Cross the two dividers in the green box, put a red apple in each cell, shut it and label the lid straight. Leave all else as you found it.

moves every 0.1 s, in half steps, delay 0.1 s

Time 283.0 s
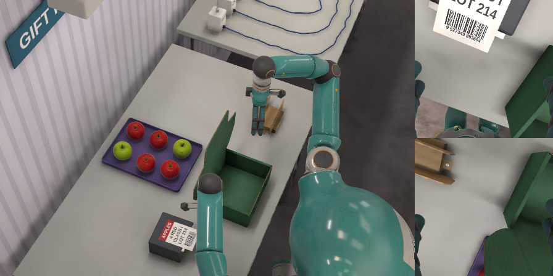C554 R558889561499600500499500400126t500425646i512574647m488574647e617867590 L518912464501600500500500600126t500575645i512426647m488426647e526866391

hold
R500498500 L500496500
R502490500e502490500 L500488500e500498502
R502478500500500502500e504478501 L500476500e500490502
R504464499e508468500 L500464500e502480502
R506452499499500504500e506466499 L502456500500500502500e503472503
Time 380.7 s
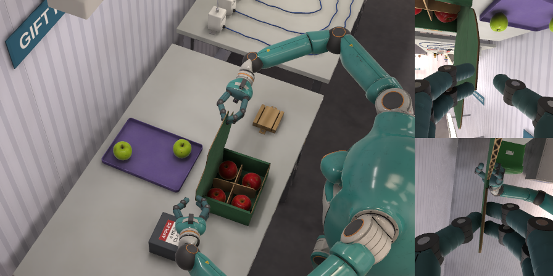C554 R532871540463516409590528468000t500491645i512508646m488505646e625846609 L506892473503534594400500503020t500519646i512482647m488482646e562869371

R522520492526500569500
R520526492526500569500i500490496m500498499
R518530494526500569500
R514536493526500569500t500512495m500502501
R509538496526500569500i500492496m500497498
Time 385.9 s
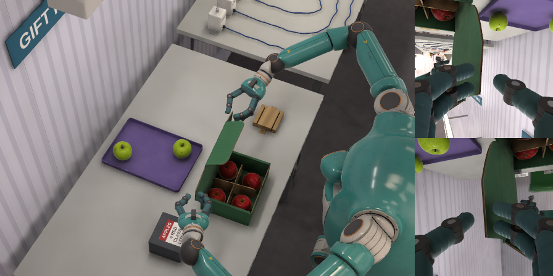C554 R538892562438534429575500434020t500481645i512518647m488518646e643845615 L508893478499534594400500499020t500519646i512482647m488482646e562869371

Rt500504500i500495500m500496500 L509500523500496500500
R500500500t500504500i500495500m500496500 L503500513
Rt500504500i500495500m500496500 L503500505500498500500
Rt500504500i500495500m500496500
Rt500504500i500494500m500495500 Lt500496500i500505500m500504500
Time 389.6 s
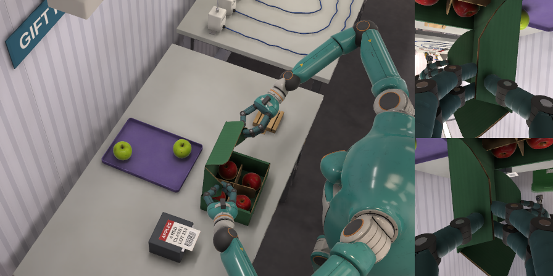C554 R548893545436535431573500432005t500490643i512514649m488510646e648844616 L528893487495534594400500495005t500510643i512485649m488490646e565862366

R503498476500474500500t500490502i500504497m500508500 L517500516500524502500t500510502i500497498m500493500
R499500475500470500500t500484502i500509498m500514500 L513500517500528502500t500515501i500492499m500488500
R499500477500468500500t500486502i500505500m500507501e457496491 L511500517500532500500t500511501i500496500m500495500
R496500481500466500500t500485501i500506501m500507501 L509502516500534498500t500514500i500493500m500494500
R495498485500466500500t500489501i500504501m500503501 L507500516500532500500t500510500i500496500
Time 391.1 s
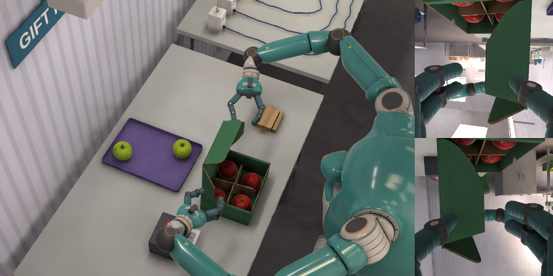C554 R547892558490534406599500490050t500463645i512531646m488531647e626849610 L518893477552534578417500556049t500535646i512469647m488469646e551871388

R438490495502490502500 L458490544499510504500
R456488486502494502500 L475490540499506504500t500499500
R478494489 L489494524
R493498496
R498500500
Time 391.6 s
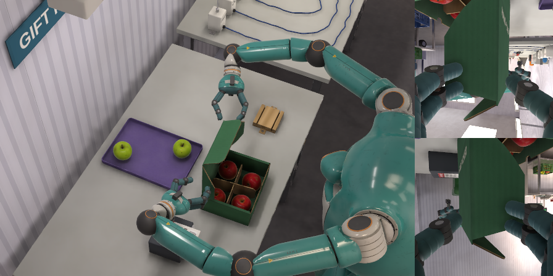C554 R535890557496535406600502497046t500467645i512531646m488531647e609852599 L510891486557535574421498561046t500533646i512469647m488469646e543867409

hold
R498500498 L500500502
R497502487498500498500 L503498513499500496500
R495502474499498494500 L509498524497502493500
R497502465499494496500e485494486 L518498530499506496500
R501500457500490500500 L526498532500510500500
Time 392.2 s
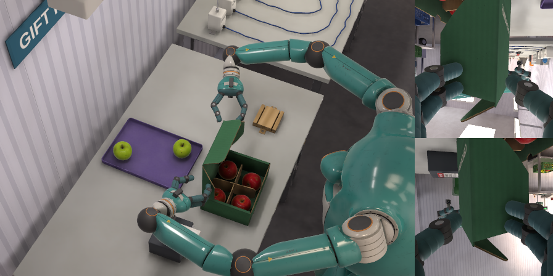C554 R534891554497534406600500497046t500467645i512531646m488531647e608853598 L510891488558534574421501562046t500532646i512469647m488469646e543867411

R508500453503486507500 L536500530502514509500
R516504452507482516500 L542504525505518515500
R525506458511484525500 L546508516507516524500
R532508464512490529500 L547510508510510531500
R539512472513496535500 L548514496512504537500
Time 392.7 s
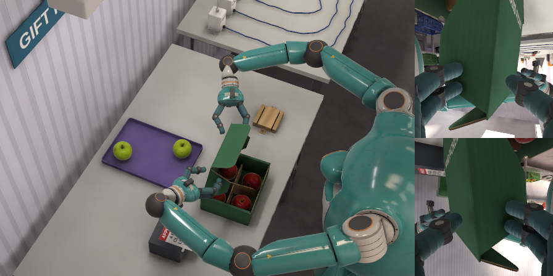C554 R538891543506539408599510510046t500467645i512531646m488531647e607850597 L520891495564538567431491571046t500532646i512469647m488468646e543868412

R544518477514498540500 L548516488516502540500
R545522481516500540500 L544520485516500540500m500501501
R543526483516500540500t500501500 L542524485516500540500
R542530485516500540500 L540528484516500540500
R540532486516500540500 L538530484516500540500
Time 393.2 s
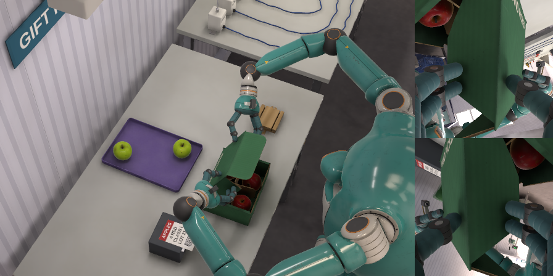C554 R548897537491550414589543516047t500467645i512531646m488531647e623846608 L532897493548551571442458569047t500532646i512469647m488468647e550872393

R537536488516498540500t500502500 L534534485516500540500
R535538491514498538500 L530536484516500540500
R529534498511500533500 L522532484513500534500m500502499
R522526501511500527500e531502509 L516526485511500527500
R512516503507500516500t500504499e516498503 L508514491
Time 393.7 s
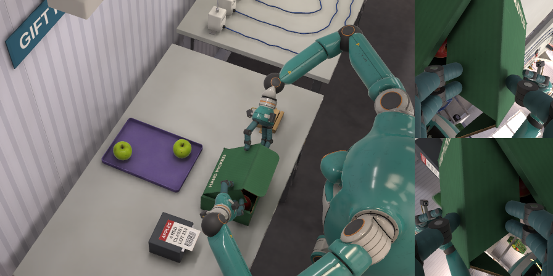C554 R557906535472554421568569523048t500466646i512531646m488531647e637848613 L540906489529555579463431562047t500532646i512469647m488468647e560876378

R504506501t500505499m500499499 L502506498501500504500
L500502502
hold
Rt500505499
R502498502t500504499i500499500m500499500
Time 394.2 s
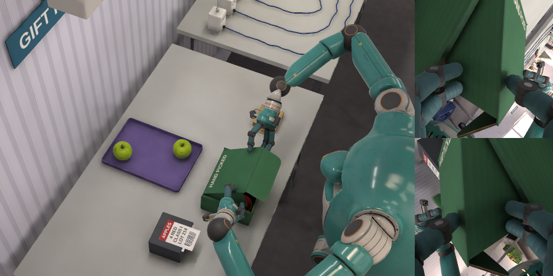C554 R559908535468555423563573525048t500466646i512531646m488532646e639847614 L541908487525555580468427560046t500532646i512469647m488469647e562877376

R502488509t500506499i500497500m500497500
R505474513500502498500t500506499i500496500m500496500
R509460516501506494500t500505499i500496499m500496499
R512454513505514487500t500493500i500506500m500505500 Lm500501500
R513458505511524476500t500490501i500509500m500508501
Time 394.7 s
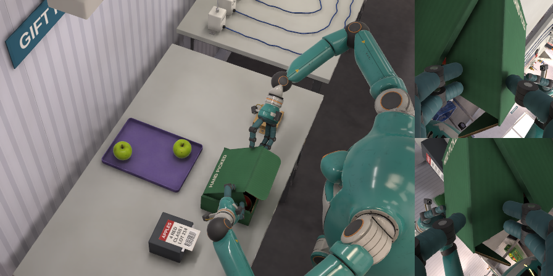C554 R560903538467556424565572525039t500472645i512528646m488529646e641843615 L541907488525555580468427560046t500532646i512469647m488470646e562877376

R513466497515534466500m500508501
R510470490516538463500
R509472486517540461500
R508472481518542457500t500499500 L500500500t500499500
R507470477518546455500 Lm500500501
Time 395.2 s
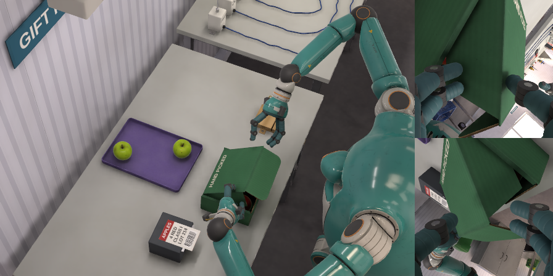C554 R563894537467575443588547510056t500463645i512536646m488536647e640822611 L541908488525555580468427560046t500533646i512469647m488470646e562877376

R501474459520546455500e431418440
R493478439519544457500e409420419 Lm500499500
R481486418518540463500
R472496402515532470500
R472506404509522479500
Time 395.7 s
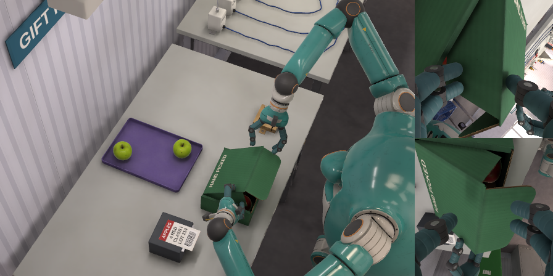C554 R563889524482593469597511477057t500462645i512536646m488537647e620802592 L541908487525555580467427560046t500533646i512469647m488470647e562877376

R478520422505516485500
R483530445504510493500
R486538460
R491538477
R496532491 Lt500498500
